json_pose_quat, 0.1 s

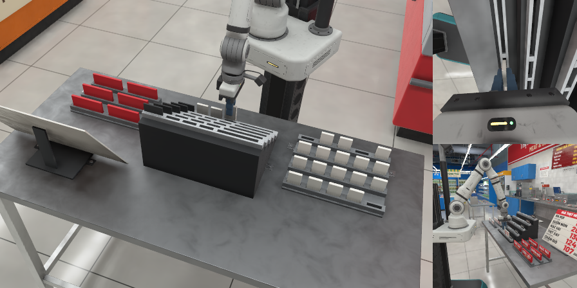R 440 142 65, 1 0 -100, 94 34 1, 7. Base. Camera 1303 768 957, -56 -44 -70, -64 77 3
{"arm": {"position": [0.440, 0.142, 0.065], "rotation": [0.003, 0.574, 0.819, 0.002], "gripper": 0.007}, "base": [0.000, 0.000, 0.000]}

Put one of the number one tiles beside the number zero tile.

{"arm": {"position": [0.440, 0.143, 0.063], "rotation": [0.003, 0.575, 0.818, 0.002], "gripper": 0.000}}
